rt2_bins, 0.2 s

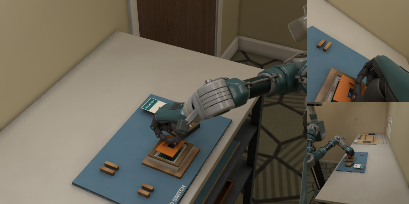R 440 -228 53, 13 2 -99, 94 -32 11, 0, tips 18 38 107, 19 52 108, 7 45 62, -10 43 56, -22 42 51. Camera 161 612 920, 26 -72 -64, -95 -30 -6

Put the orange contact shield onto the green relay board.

0 127 129 124 131 130 131 255 128 128 128 128 128 128 128 128 128 128 128 128 128 128 128
